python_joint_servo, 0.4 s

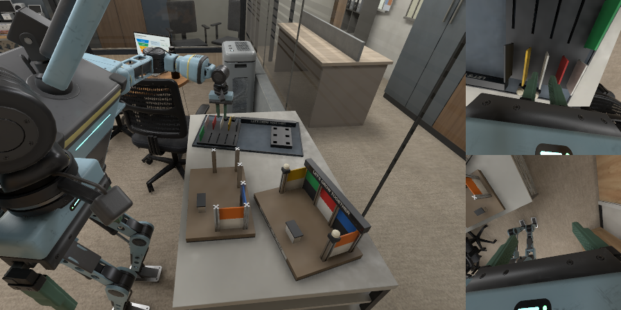R joints 160 67 -94 111 -60 116 -130, 378 -353 394, 0 1 -100, 0 -100 -1, 110. L joints 105 84 -86 94 88 -81 -83, 432 558 83, 0 0 -100, -100 5 0, 23. Torso joints 397. Base. Camera 577 -501 699, -6 77 -63, 100 9 1
right.servo_j([2.785, 1.164, -1.633, 1.929, -1.048, 2.017, -2.262])
right.gripper.move(0.110)
left.servo_j([1.837, 1.473, -1.506, 1.639, 1.543, -1.421, -1.452])
left.gripper.move(0.023)
torso.move(0.397)
base.move(0.000, 0.000, 0.000)

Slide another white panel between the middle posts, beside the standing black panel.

left.servo_j([1.791, 1.459, -1.525, 1.623, 1.534, -1.357, -1.452])
